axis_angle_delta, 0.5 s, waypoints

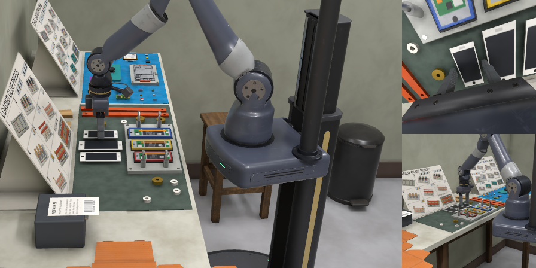R 469 -181 24, -1 0 -100, 24 97 0, 58. Base. Camera 894 1560 900, -36 -82 -44, -93 37 7

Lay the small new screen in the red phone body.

position: 0.0 -0.1 -0.3; gripper: 3.9
base: 0.0 0.0 0.0
